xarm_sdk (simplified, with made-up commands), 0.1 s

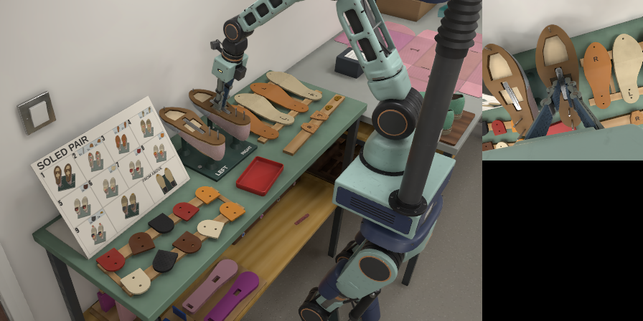R 585 18 158, 26 0 -96, 1 -100 0, 13. Base. Camera -279 1070 1006, 47 -63 -62, -80 -60 0
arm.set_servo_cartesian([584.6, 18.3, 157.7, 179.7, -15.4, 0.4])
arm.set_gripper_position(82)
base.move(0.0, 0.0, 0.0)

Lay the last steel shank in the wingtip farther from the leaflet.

arm.set_servo_cartesian([584.4, 18.3, 154.2, 179.8, -15.4, 0.4])
arm.set_gripper_position(59)
base.move(-0.1, 0.0, 0.0)
